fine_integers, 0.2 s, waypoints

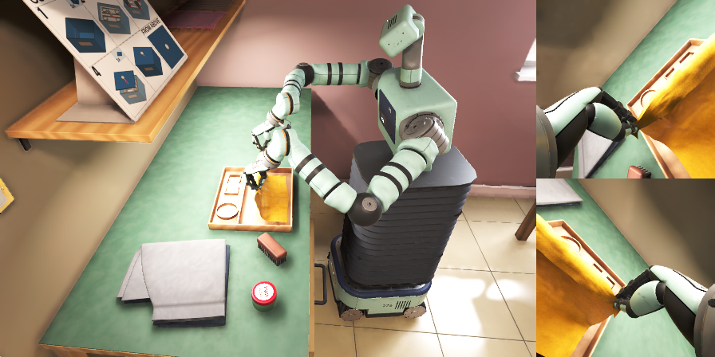R 571 17 165, -1 -1 -100, 99 -11 -1, 0, tips 14 32 104, 18 41 105, 6 40 104. L 594 234 163, -1 0 -100, -99 10 1, 0, tips 13 -28 104, 18 -38 104, 4 -35 103. Base. Camera 563 1091 879, -1 -78 -63, -100 3 -3
57063,1674,16526,-23373,-20969,186,0,1437,3170,10374,1840,4144,10531,617,4043,10416,59439,23428,16278,20969,-23290,-125,0,1261,-2781,10407,1771,-3845,10418,361,-3463,10317,0,0,0

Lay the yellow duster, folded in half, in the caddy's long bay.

60652,1135,13890,-23389,-21019,62,0,1723,6121,8821,1459,1981,9334,403,3204,9931,62932,22943,13731,21034,-23345,-33,0,1654,-5913,8880,1463,-1877,9195,499,-2779,9889,1,9,-2
